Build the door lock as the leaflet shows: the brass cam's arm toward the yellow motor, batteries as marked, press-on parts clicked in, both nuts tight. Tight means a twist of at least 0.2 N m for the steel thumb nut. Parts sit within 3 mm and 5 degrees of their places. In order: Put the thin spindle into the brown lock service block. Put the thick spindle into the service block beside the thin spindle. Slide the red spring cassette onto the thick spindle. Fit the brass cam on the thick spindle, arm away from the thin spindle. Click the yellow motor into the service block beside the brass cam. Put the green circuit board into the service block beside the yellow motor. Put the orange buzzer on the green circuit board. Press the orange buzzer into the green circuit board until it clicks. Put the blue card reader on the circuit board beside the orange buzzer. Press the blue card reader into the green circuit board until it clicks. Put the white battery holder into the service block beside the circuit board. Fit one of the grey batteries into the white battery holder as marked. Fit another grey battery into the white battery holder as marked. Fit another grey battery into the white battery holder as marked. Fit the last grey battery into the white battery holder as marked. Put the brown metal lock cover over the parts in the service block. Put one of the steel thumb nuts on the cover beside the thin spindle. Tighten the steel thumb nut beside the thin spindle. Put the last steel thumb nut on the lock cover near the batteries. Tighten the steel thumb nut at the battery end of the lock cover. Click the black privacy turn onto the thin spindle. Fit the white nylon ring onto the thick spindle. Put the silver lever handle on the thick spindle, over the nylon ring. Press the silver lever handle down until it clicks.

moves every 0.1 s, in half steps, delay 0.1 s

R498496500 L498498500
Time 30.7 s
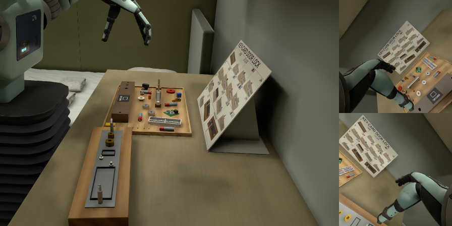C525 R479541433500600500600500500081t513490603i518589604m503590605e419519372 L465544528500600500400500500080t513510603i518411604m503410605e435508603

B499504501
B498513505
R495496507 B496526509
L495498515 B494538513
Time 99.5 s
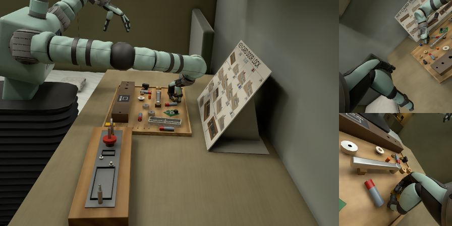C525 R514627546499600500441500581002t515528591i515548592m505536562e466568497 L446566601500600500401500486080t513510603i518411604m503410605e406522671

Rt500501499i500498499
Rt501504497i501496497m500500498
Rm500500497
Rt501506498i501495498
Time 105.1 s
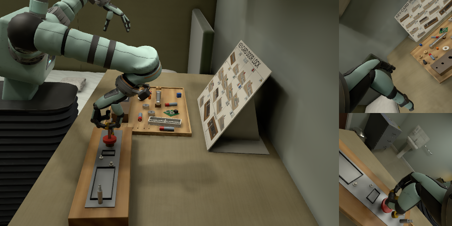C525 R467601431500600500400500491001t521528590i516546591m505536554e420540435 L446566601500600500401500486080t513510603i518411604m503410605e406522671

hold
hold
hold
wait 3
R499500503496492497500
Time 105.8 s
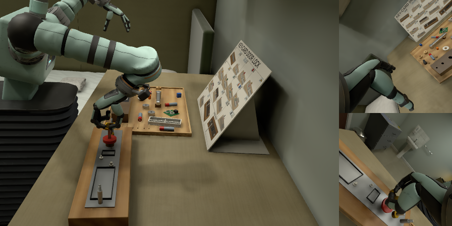C525 R467601431500600499400500491001t521528590i516546591m505536554e420541435 L446566601500600500401500486080t513510603i518411604m503410605e406522671

R500502504490484494500
R499502503491488496500
hold
R496498502
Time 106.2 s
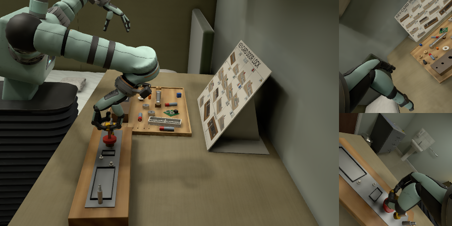C525 R467602431503600494401502483001t521528590i516546591m505536554e419541435 L446566601500600500401500486080t513510603i518411604m503410605e406522671

R496500502
R498502501
R499502503
R497500504
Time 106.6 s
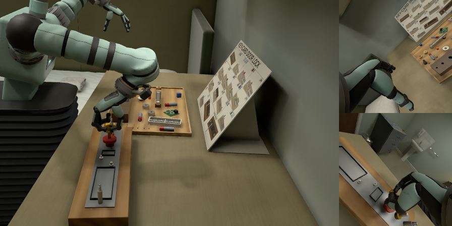C525 R467604431503600494401502483001t521528590i516546591m505536554e419541435 L446566601500600500401500486080t513510603i518411604m503410605e406522671

R496498502
hold
hold
hold
hold
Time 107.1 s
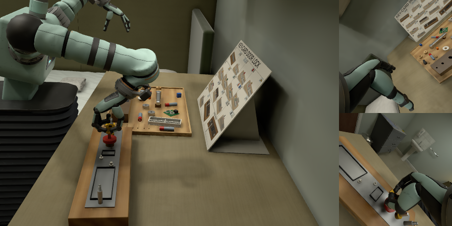C525 R467604431503600495401502483001t521528590i516546591m505536554e419541435 L446566601500600500401500486080t513510603i518411604m503410605e406522671

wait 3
R497496504
hold
R497494504
hold
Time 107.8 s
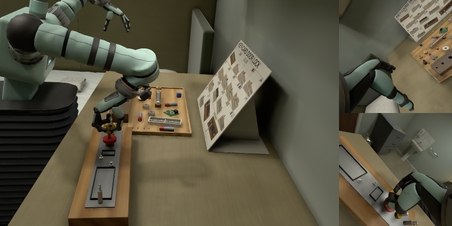C525 R467604431503600495401502483001t521528590i516546591m505536554e419541435 L446566601500600500401500486080t513510603i518411604m503410605e406522671

R498496501
R498498501
R496508502504498498500
R496520502504498496500
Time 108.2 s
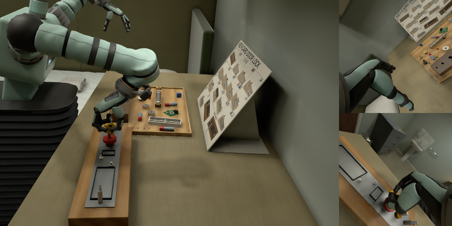C525 R467604431503600495402502483001t521528590i516546591m505536554e419541435 L446566601500600500401500486080t513510603i518411604m503410605e406522671

R496526502504500496500
R496524502504500496500
R496518502
R498512505
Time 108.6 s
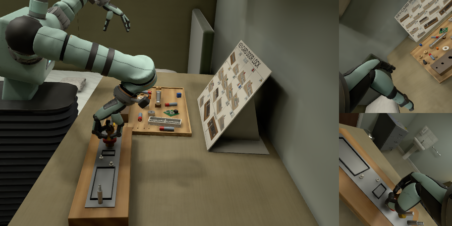C525 R467610431506600499402506482000t521530589i516544590m505537552e418543434 L446566601500600500401500486080t513510603i518411604m503410605e406522671

hold
R500502509
R500500509498498501500
R500500509
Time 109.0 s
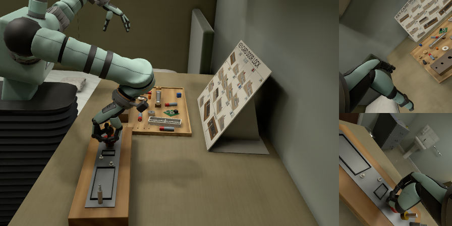C525 R467611430506600500402506482000t521532588i516543589m506537551e418543434 L446566601500600500401500486080t513510603i518411604m503410605e406522671

Rm500500502
hold
hold
Ri500500501
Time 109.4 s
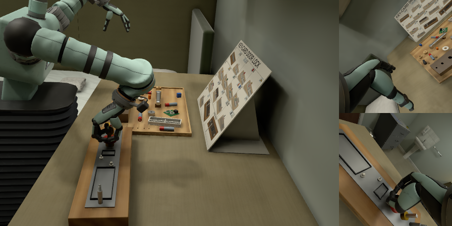C525 R467611430506600500402506482000t521532588i517543589m506538551e418543434 L446566601500600500401500486080t513510603i518411604m503410605e406522671

Rm500500501
Ri500499500
Rt500499500i500501500
Rt500498500i500502500
Rt500497500i500503500
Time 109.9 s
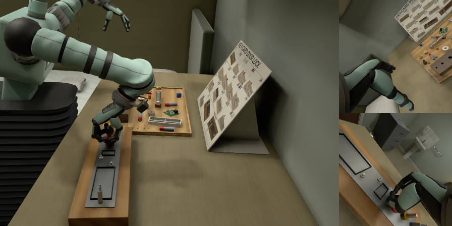C525 R467611431506600500402506482000t521531588i517543589m506538551e418543434 L446566601500600500401500486080t513510603i518411604m503410605e406522671

Rt500496500i499504500m500499501
Rt497492502i498509501m499500502
Rt494491503i498508502m499499506
Rt493492502i499506502m499498509
